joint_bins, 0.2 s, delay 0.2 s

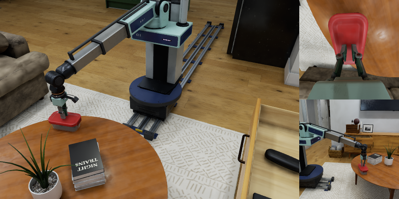R joints 14 76 178 173 0 -76 63, 814 -193 486, 0 0 -100, 98 22 0, 14. Torso joints 416. Camera 1545 657 1333, -74 -34 -59, -42 91 1

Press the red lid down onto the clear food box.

128 127 128 128 128 129 128 37 128
